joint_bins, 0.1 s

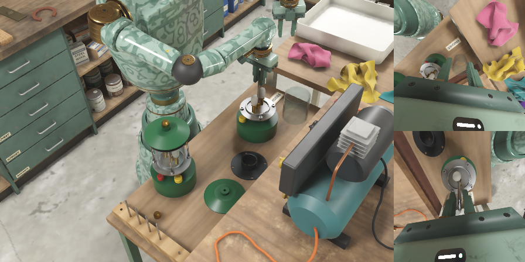R joints 82 -1 -84 81 -141 115 135, 426 75 251, -1 1 -100, -100 4 1, 17. L joints 107 67 -102 122 126 -104 37, 390 303 308, 1 0 -100, 76 65 0, 35. Torso joints 388. Base. Camera 1049 -919 1209, -48 50 -72, 77 64 -6

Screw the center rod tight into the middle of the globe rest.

132 128 123 128 137 121 92 39 128 128 128 128 128 128 128 82 128 128 128 128
